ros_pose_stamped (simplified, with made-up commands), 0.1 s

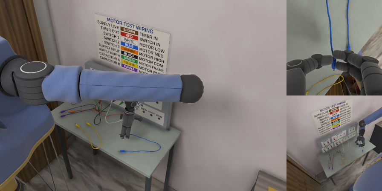R 484 -382 88, -11 9 -99, -95 -29 8, 1, tips 0 -14 159, 15 5 160, -15 14 161. Camera -417 -861 1178, 73 30 -61, 41 -91 3
pose: {position: {x: 0.4835, y: -0.3819, z: 0.0878}, orientation: {x: -0.801, y: 0.594, z: 0.069, w: 0.004}}
gripper: {position: 0.0014}
thumb: {thumb_x: 0.0000, thumb_y: -0.0145, thumb_z: 0.1593}
index: {index_x: 0.0152, index_y: 0.0051, index_z: 0.1604}
middle: {middle_x: -0.0152, middle_y: 0.0137, middle_z: 0.1605}

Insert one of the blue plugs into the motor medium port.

pose: {position: {x: 0.5049, y: -0.3820, z: 0.1145}, orientation: {x: -0.708, y: 0.703, z: 0.069, w: 0.018}}
gripper: {position: 0.0000}
thumb: {thumb_x: 0.0000, thumb_y: -0.0025, thumb_z: 0.1523}
index: {index_x: 0.0152, index_y: -0.0039, index_z: 0.1552}
middle: {middle_x: -0.0152, middle_y: 0.0037, middle_z: 0.1555}
